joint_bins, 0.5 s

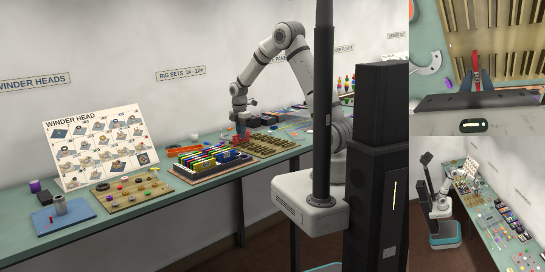R joints -19 25 108 0 47 91, 535 161 48, 0 0 -100, -95 -30 0, 21. Torso joints 383. Base. Camera -875 728 509, 93 -25 -28, -29 -95 -8

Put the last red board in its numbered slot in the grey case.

128 128 128 128 129 128 0 128 128 128 128
